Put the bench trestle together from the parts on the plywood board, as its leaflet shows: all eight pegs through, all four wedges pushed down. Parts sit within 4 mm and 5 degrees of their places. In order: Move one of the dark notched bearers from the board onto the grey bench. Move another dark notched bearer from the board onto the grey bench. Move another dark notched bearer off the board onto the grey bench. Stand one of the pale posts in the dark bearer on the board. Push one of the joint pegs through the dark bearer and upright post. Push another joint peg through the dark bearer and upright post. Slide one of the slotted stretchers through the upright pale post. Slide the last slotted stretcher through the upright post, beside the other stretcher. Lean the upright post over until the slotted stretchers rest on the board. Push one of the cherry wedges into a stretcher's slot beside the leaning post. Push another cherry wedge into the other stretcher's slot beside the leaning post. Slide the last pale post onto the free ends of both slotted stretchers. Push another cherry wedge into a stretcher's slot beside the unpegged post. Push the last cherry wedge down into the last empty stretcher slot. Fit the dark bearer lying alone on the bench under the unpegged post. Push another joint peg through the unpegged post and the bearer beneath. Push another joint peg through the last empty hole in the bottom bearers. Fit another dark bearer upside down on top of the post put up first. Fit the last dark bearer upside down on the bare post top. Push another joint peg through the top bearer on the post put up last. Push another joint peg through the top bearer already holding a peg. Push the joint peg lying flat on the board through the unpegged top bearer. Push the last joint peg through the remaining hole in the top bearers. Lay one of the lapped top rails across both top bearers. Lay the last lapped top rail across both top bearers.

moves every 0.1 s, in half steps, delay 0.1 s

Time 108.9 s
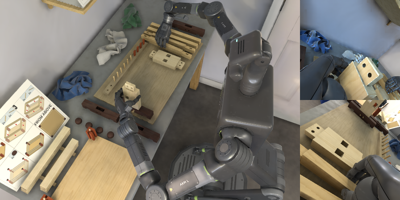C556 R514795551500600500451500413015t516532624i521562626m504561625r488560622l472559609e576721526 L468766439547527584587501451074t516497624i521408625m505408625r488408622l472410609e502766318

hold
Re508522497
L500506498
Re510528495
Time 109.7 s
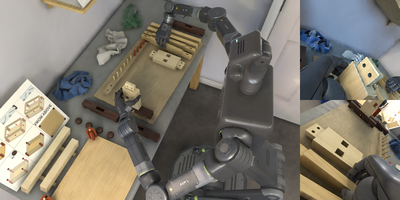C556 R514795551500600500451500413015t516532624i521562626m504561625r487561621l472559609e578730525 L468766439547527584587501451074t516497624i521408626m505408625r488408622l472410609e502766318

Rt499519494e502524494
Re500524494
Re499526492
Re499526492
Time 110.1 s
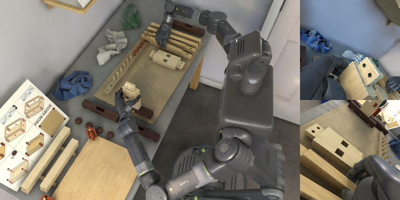C556 R514795551500600500451500413015t516532624i521562626m504561625r487561621l472559609e578735524 L468766439547527584587501451074t516497624i521408626m505408625r488408622l472410609e502766318

Re497528490
Re495528488
Re493526488
Re491526489
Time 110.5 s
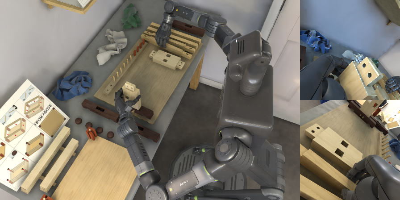C556 R515795551500600500451500413015t516532624i521562626m504561625r487561621l472559609e578740522 L468766439547527584587501451074t516497624i521408626m505408625r488408622l472410609e502766318

R500492498
R500486498
R500470498
R500454498
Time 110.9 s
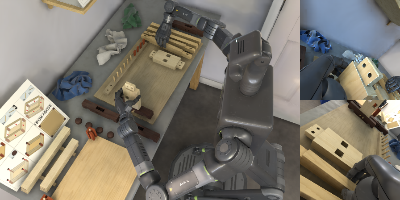C556 R515793551500600500451500413015t516532624i521562626m504561625r487561621l472559609e577741521 L468766439547527584587501451074t516497624i521408626m505408625r488408622l472410609e502766318

R506440494500502502500
R515430487500506500500
R532428476500512500500
R547430461500518500500
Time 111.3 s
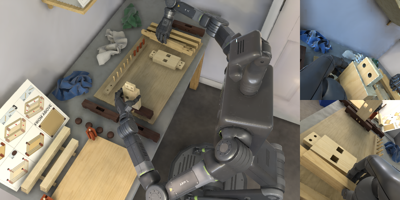C556 R516782550500600500449500414015t516532624i521562626m504561625r487561621l472559609e585737524 L468766439547527584587501451074t516497624i521408626m505408625r488408622l472410609e502766318

R551438450500524502500
R538450443500528502500e611366510
R524462440498530500500t498519494i500489496e576312499
R505476431498538500500
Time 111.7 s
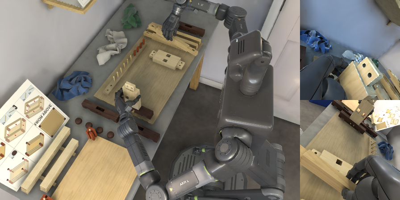C556 R525771540499600501436500423015t516532624i521562626m504561625r487561621l472559609e607713526 L468766439547527584587501451074t516497624i521408626m505408625r488408622l472410609e502766317

R493484424498550500500
R480492415498560500500
R470494414498562502500
R464496412500562502500
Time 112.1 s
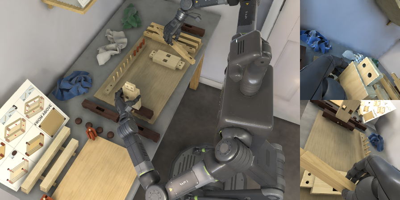C556 R523769525500600500414500448015t515531625i522561625m504561625r487561622l472559609e609687520 L468766439547527584587501451074t516497624i521408626m505408625r488408622l472410609e502765317

R462496412500562502500
R462496410500562502500
R460496409498562502500
R463498424498552502500e358398417
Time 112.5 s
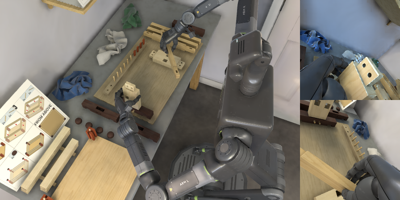C556 R517769508500600500401500487015t515531625i522561625m504561625r487561622l472559609e590662509 L468766439547527584587501451074t516497624i521408626m505408625r488408622l472410609e502765317

R468498446500540502500e391442435
R474498466500530502500e427470455
R474498472500526502500e452488473
R466498472500526502500e465502488
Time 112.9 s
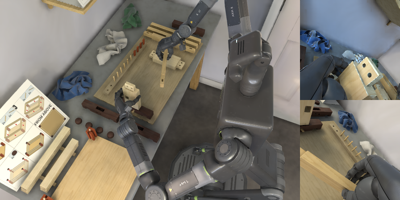C556 R510769497499600499401499514015t515531625i522561625m504561625r487561622l472559609e573654498 L468766439547527584587501451074t516497624i521408626m505408625r488408622l472410609e502765318

R448498473500530502500e464514500
R432498479500532500500t500520493m500495498r501497499e454522503
R423500481500530500500e446528506
R425504481500524500500e446534508
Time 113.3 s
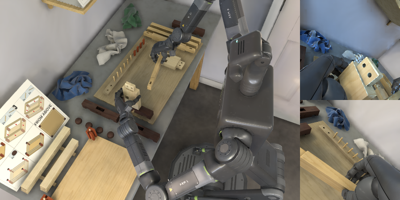C556 R500769493499600500406499534015t515531625i522561625m504561625r488561622l472559609e564657498 L468766439547527584587501451074t516497624i521408626m505408625r488408622l472410609e502765318

R440508478500516500500e457534513
R460510477e471534516
R478508477498504500500e483528515
R489504483e493520513
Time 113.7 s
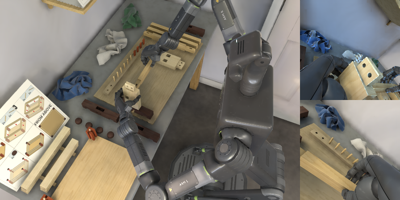C556 R489771489499600500409499542015t515531625i522561625m504561625r488561621l472559609e557664501 L468766439547527584587501451074t516497624i521408626m505408625r488408622l472410609e502765318

R495500490
hold
Li500518500m499510499r500505500
hold
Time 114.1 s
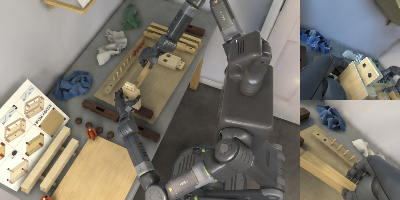C556 R488772487499600499410499543015t515531625i522561625m504561625r488561621l472559609e557665502 L468766439547527584587501451074t516497624i522408626m505408625r488408622l472410609e502765318

hold
R498498498e500504504
R496498498e500508506
R494498498500500498500e498508506
R492498499500500496500e498508504
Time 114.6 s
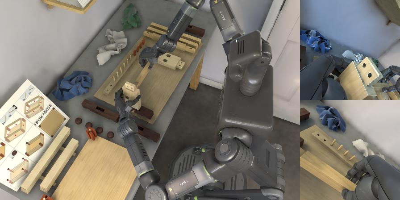C556 R487772487500600499410500543015t515531625i522561625m504561625r488561621l472559609e557666503 L468766439547527584587501451074t516497624i522408626m505408625r488408622l472410609e502765318

R492496499e498508504
R496498498e500508506
R498496498e502504506 L502506498
Rt501520493i499491497e500504502
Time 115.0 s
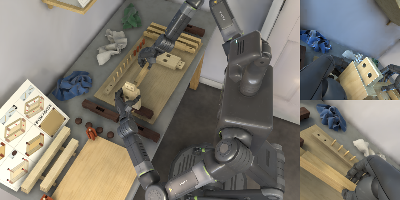C556 R486772487501600499410501543015t515531625i522561625m504561625r488561621l472559609e557667504 L468766439547527584587501451074t516497624i522408626m505408625r488408622l472410609e502765318

hold
L502508498
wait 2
L502506498
hold
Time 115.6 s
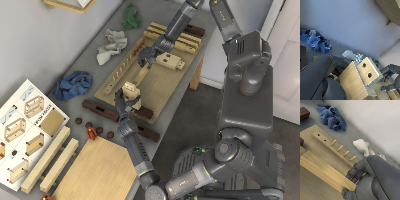C556 R486772487501600499410501543015t516532624i521562625m504561625r488561621l472559609e557667504 L468766439547527584587501451074t516497624i522408626m505408625r488408622l472410609e502765318

L502508498
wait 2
R502498498
Re502504506
R502498498500500498500e505508510
R500496498e505512512
R500498496e505512512
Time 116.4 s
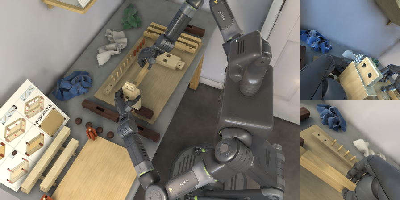C556 R486772487501600499410502543015t516532624i521562625m504561625r488561621l472559609e558669505 L468766439547527584587501451074t516497624i522408626m505408625r488408622l472410609e502765318

R498496494e505512510
R497498492e503512510
R495498490e501514510
R495498492e501512510
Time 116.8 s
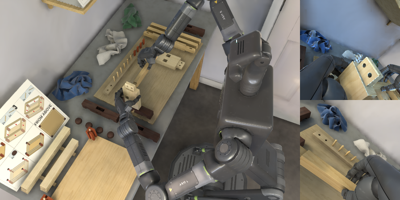C556 R486772486502600499410502543015t515532624i521562625m504561625r488561621l472559609e558671507 L468766439547527584587501451074t516497624i522408626m504408625r488408622l472410609e502765318

R495496488e499514508 L502506498
R493496484e496512506 L502508498
R500498498500500500500e500500500
R500498502
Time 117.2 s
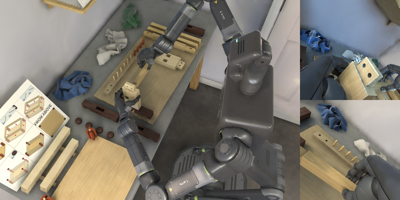C556 R485772485502600499410502543015t513532624i521562625m504562625r488561621l472559609e558673508 L468766439547527584587501451074t516498624i522409626m504408625r488408622l472410609e502765317

R500496502
hold
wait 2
R500496502t503519493i500489496m500495498
R502496506e511512513
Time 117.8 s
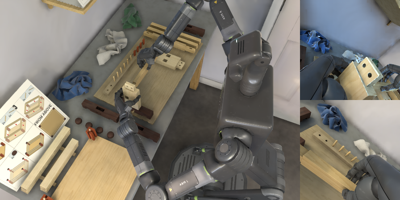C556 R485772486502600499410502543015t514532624i521562625m504561625r488561621l472559609e558673508 L468766439547527584587501451074t516498624i522409626m504408625r488408622l472410609e502765318

R503498508e517518521
R504498506e517520521
R504498504e511512511
Re504502504
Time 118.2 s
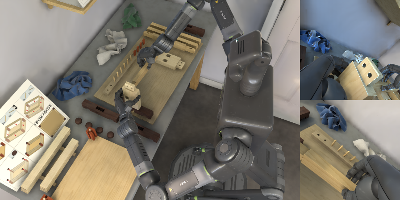C556 R486772487502600499410502543015t515532624i522562625m504561625r488560621l472559609e561676511 L468766439547527584587501451074t516498624i522409626m504408625r488408621l472410609e502765318

L502506498t497467497i498518500m500509500r501505500
R500498498
hold
hold
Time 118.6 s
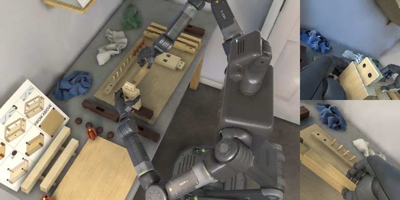C556 R486772487502600499410502543015t516532624i522562625m504561625r488560621l472559609e561676511 L468766439547527584587501451074t516498624i521409626m505408625r489408621l472410609e502765318

R502498498500498502500
R504498496
R506498496498496502500
R506496494
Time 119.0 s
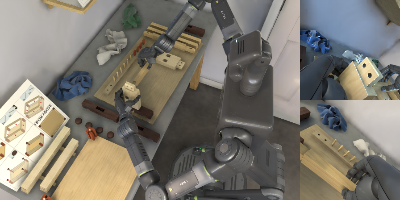C556 R486772487501600499409501542015t516532624i522562625m504561625r488560621l472559609e562676512 L468766439547527584587501451074t516498624i521409626m505408625r489408621l472410609e502765318

R506496494500496502500
R506498494
R506498496500498502500
hold
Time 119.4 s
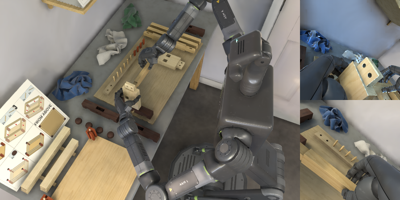C556 R487772486500600499408500540015t516532624i522562625m504561625r488560621l472559609e563677513 L468766439547527584587501451074t516498624i521409626m505408625r489408621l472410609e502765318

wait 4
R500498498
R500498496502500500500
hold
hold
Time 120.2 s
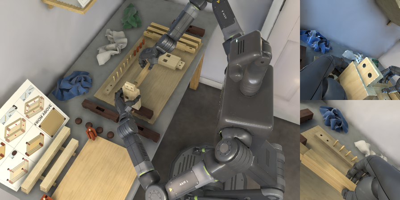C556 R487772486500600499408500540015t516532624i522562625m504561625r488560621l472559609e562677513 L468766439547527584587501451074t516498624i521409626m505408625r489408621l472410609e502765318

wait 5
R500498496
R500498494
R497498490
R497496490
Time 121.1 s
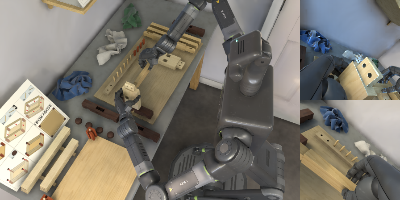C556 R487772485500600499408500540015t516532624i522562625m504561625r488560621l472559609e562677512 L468766439547527584587501451074t516498624i521409626m505408625r489408621l472410609e502765318

R495496490
R495496490
R495498488
R495496488
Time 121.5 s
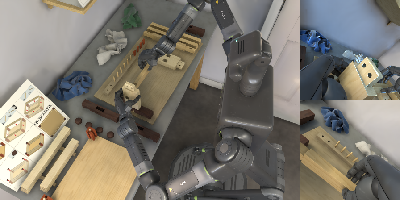C556 R486772484500600499408500540015t516532624i522562625m504561625r488560621l472559609e560677512 L468766439547527584587501451074t516498624i521409626m505408625r489408621l472410609e502765318

R495496488
R495496488
R495498488e492512501
R493498488e496514506
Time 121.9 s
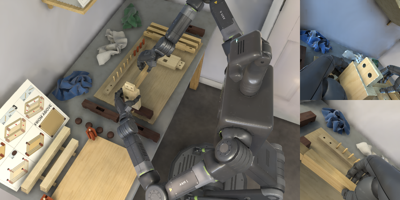C556 R485772482500600499408500540015t516532624i522562625m504561625r488560621l472559609e558677511 L468766439547527584587501451074t516498624i521409626m505408625r489408621l472410609e502765318

R495498488e496516506 Li499518500r499505501
R495496488
R495496488
R493496488
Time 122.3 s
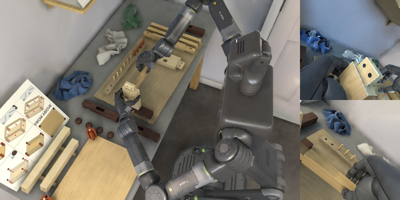C556 R484772480500600499408500540015t516532624i522562625m504561625r488560621l472559609e557679511 L468766439547527584587501451074t516498624i521409626m505408625r488408622l472410609e502765318

R495496486
R495498486 Lr500504500
R495498488
R495498488
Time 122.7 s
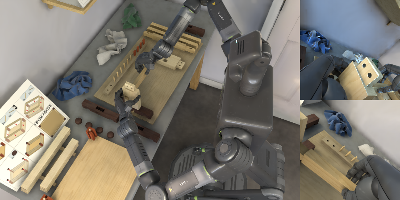C556 R483772477500600499408500540015t516532624i522562625m504561625r488560621l472559609e555678510 L468766439547527584587501451074t516498624i521409626m505408625r488408622l472410609e502765318

R495496488
R495496488
R495496488
R495498488
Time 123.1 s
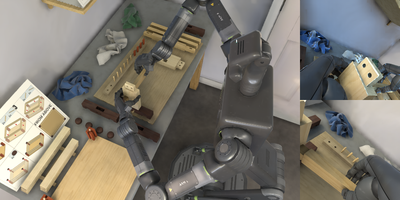C556 R482772475500600499408500540015t516532624i522562625m504561625r488560621l472559609e553678509 L468766439547527584587501451074t516498624i521409626m505408625r488408622l472410609e502765318

R495498488
R495498488
R495496488e494510502
R495496488e494518506
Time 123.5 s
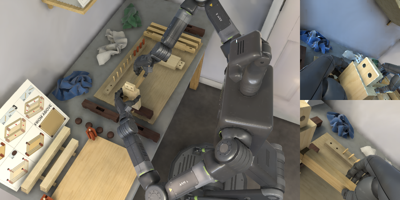C556 R481772473500600499408500540015t516532624i522562625m504561625r488560621l472559609e551678508 L468766439547527584587501451074t516498624i521409626m505408625r488408622l472410609e502765318

R495498490e497520508
R495498490
R497498490
Lt496467496r501504500l501503501
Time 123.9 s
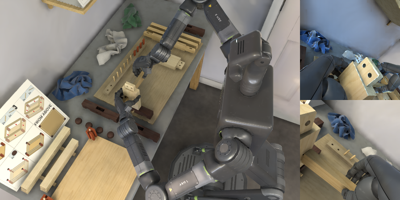C556 R480772472500600499408500540015t516532624i522562625m504561625r488560621l472559609e550681508 L468766439547527584587501451074t516498624i521409626m505408625r488408622l472410609e502765318

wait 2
R500498496t502514496i499491498m500496499r500499499 Ll500501500
Rt501505499i500497500m500499500r500499500
Rt500499500i500501500m500501500r500501500l500501500
Rt500499500m500501500r500501500l500502500
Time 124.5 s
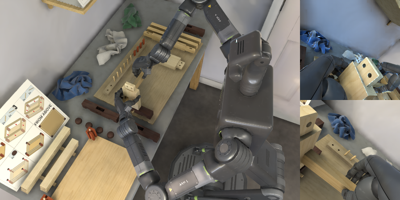C556 R479772471500600500409500540016t515531625i522563626m504562626r488561621l472559609e550681508 L468766439547527584587501451074t516498624i521409626m505408625r488408622l472411609e502765318

Rt500499499i500502499m500502499r500502500l500503500
Rt500498500i500502500m500503500r500503500l500503500
Rt500496500i500505500m500505500r500506500l500506500
Ri500503500l501508500
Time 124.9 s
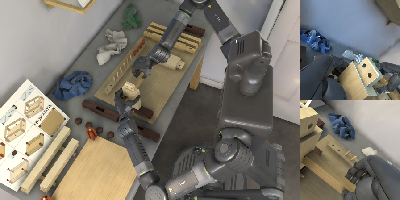C556 R479772471500600499408500540021t515529624i522566625m504565625r488563621l472562609e550681508 L468766439547527584587501451074t516498624i521409626m505408626r488408622l472411609e502765318

Rr500504500l500507500
hold
Ri499500500
hold
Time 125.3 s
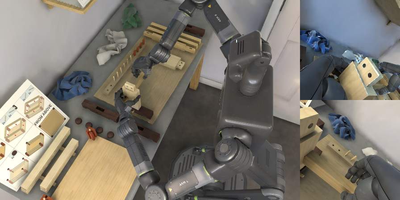C556 R479772471500600499408500540027t515526624i521568625m504568625r488568621l472570609e550681508 L468766439547527584587501451074t516498624i521409626m505408626r488408622l472411609e502765318

hold
R502496500
R502490500
R500478500
R500464498
R500452498
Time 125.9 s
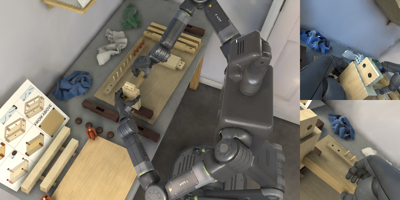C556 R479769471500600499408500540027t515526624i521568625m504568625r488568621l472570609e551679508 L468766439547527584587501451074t516498624i521409626m505408626r488408622l472411609e502765318

R502448498
R502456500
R502468500
R500482500
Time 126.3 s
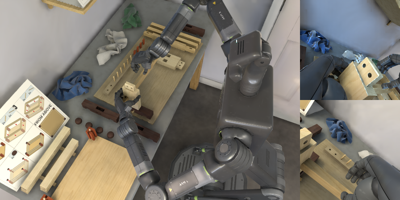C556 R480761471500600499408500540027t515526624i521568625m504568625r488568621l472570609e555674508 L468766439547527584587501451074t516498624i521409626m505408626r488408622l472411609e502765318

R500492498
hold
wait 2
R500498500
R501494508502500500500
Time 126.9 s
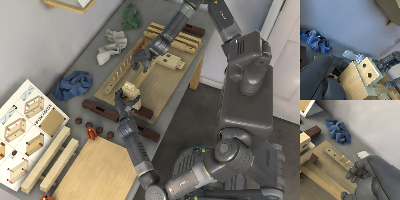C556 R479759471500600499408500540027t515526624i521568625m504568625r488568621l472570609e555674507 L468766439547527584587501451074t516498624i521409626m505408626r488408622l472411609e502765318

R501488522504500502500
R505482538506500502500
R508476554508500501500e540506523
R513468567510500499500e550510529
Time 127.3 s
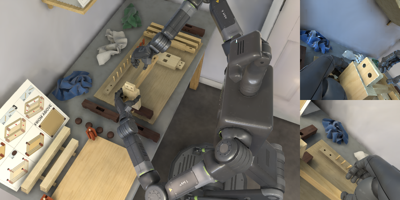C556 R480756478499600503408498540027t515526624i521568625m504568625r488568621l472570609e560674510 L468766439547527584587501451074t516498624i521409626m505408626r488408622l472411609e502765318

R518466581512500499500e560514532
R524462591514498499500e568516531
R533464600514498497500e579524535
R541464605514498495500e585532534
